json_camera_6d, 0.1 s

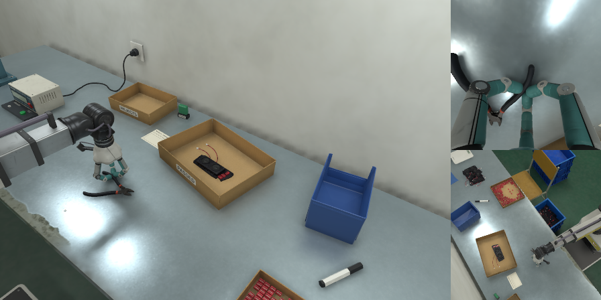R -389 92 1135, -3 78 63, 64 -47 61, 5, tips 0 -14 133, 5 7 131, -7 6 131. Camera 1546, 3 -78 -62
{"arm": {"position": [-0.389, 0.092, 1.135], "rotation": [-0.772, -0.417, 0.480, 0.635, -0.469, 0.613], "gripper": 0.005, "thumb": [0.000, -0.014, 0.133], "index": [0.005, 0.007, 0.131], "middle": [-0.007, 0.006, 0.131]}}

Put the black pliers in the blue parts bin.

{"arm": {"position": [-0.389, 0.088, 1.132], "rotation": [-0.771, -0.418, 0.480, 0.636, -0.469, 0.613], "gripper": 0.001, "thumb": [0.000, 0.004, 0.119], "index": [-0.009, -0.008, 0.115], "middle": [0.008, -0.008, 0.115]}}
